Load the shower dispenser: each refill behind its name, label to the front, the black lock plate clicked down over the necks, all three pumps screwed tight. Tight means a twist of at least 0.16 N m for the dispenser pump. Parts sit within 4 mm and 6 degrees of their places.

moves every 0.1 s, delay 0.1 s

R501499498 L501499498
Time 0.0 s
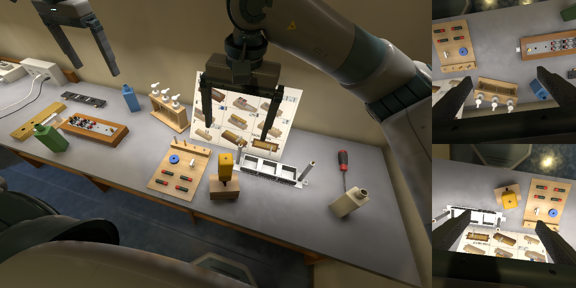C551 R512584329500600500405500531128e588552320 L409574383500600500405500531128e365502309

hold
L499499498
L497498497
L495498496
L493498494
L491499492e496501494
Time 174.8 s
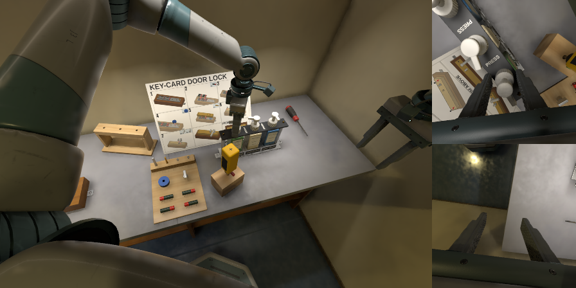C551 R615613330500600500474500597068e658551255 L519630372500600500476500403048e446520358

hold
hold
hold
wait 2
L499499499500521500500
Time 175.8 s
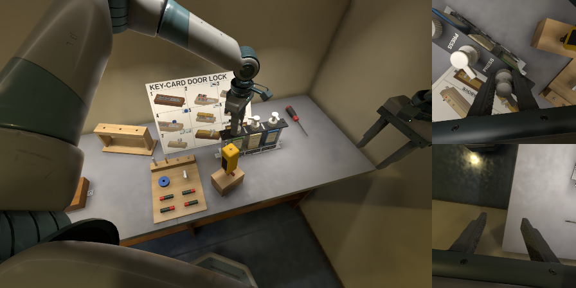C551 R615613330500600500474500597068e658551255 L519630371500600499434499425033e444524359

L498499500500564500500
L499500500500564500500
L499500499501564500500e499512503
L499500499501565500500
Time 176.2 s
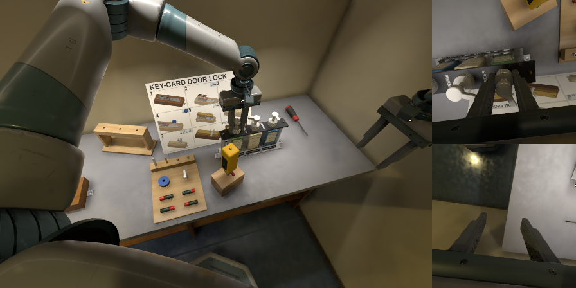C551 R615613330500600500474500597068e658551255 L519630372500600499400499491033e442527360

L499500500500565500500e498509502
L499500500500565500500
L498500500500564500500
L499500500500564500500e497508501
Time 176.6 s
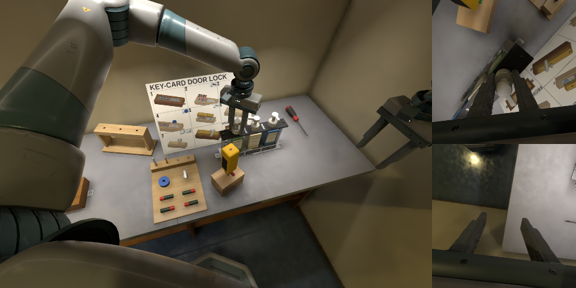C551 R615613330500600500474500597068e658551255 L519630372499600499422500562033e441531361

L498500500500565500500
L499500499501565500500
L499500499501565500500e498507501
L499500500501564500500
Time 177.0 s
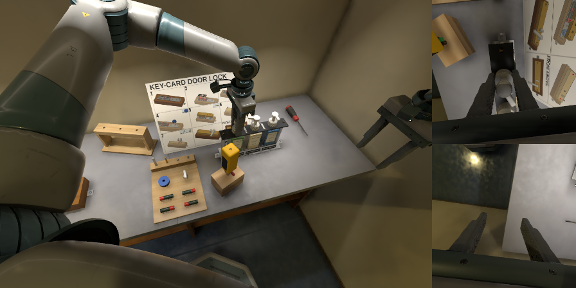C551 R615613330500600500474500597068e658551255 L519630372500600500487500599033e440533361

L499499500500564500500
L499499500500564500500e499506501
L499499500500565500500
L499500500501565500500
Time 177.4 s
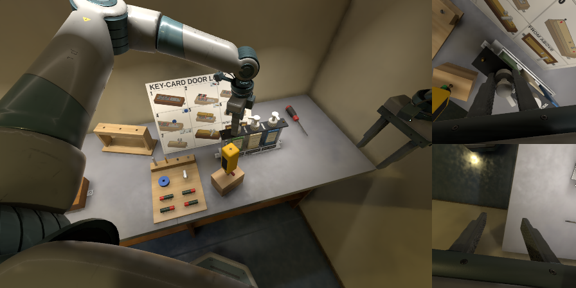C551 R615613330500600500474500597068e658551255 L519630372500600500559500581033e439535361

L498500499501563500500e499507501
L498499500500556500500
L498499500500546500500
L499499500500531500500
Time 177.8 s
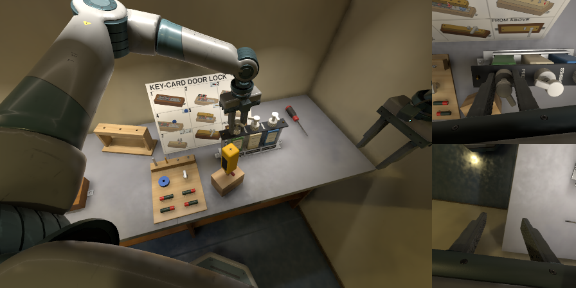C551 R615613330500600500474500597068e658551255 L519630372500600500597500523033e438537362

L499499499501518500500
L499499499501510500500
L499499499501507500500e503499500
L498499500500507500500
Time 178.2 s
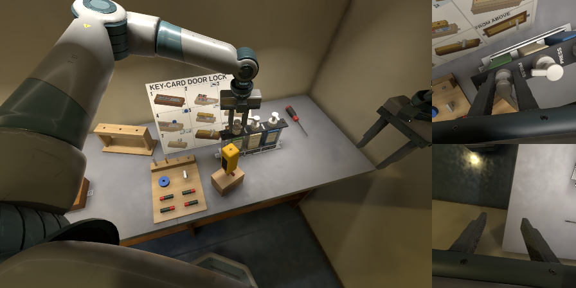C551 R615613330500600500474500597068e658551255 L519630372500600500600500501033e438538362

L498499500500507500500
L498499500500506500500
L499499500500505500500
L499499500500505500500
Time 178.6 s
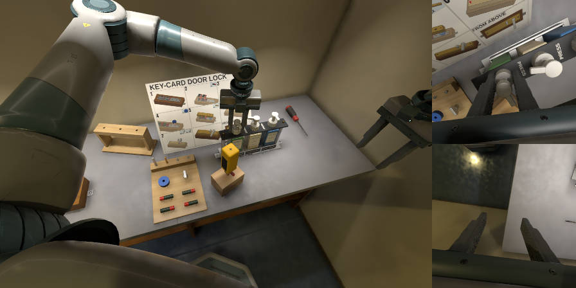C551 R615613330500600500474500597068e658551255 L519630372500600500600500494033e438538362

L499499499500505500500
L498499499501505500500
L498499499501504500500
hold
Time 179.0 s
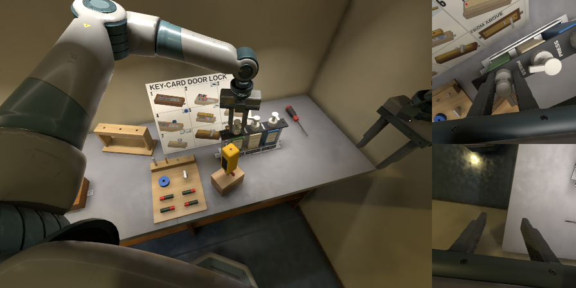C551 R615613330500600500474500597068e658551255 L519630372500600500599500489033e438538362

L499499500500502500500
hold
hold
hold
L498499500500501500514
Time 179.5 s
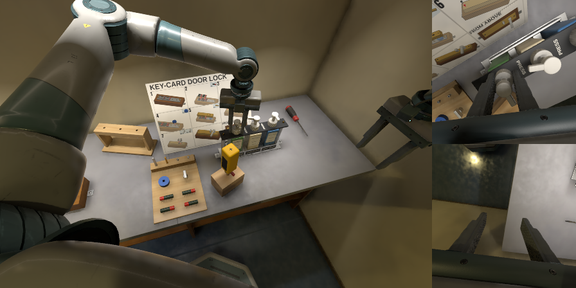C551 R615613330500600500474500597068e658551255 L519630372500600500599500488033e438538362

L498499500500501500510
hold
hold
hold
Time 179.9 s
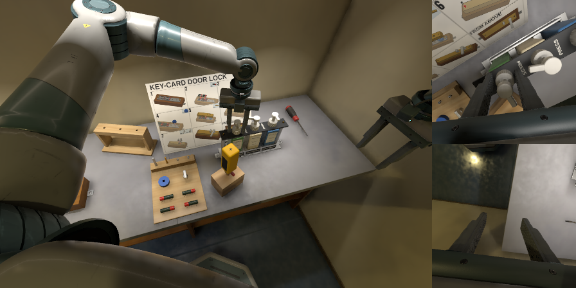C551 R615613330500600500474500597068e658551255 L519630372500600500599500487043e438538362

hold
L499482499
L499464499e499479497
L499446499
L498438496500500500516
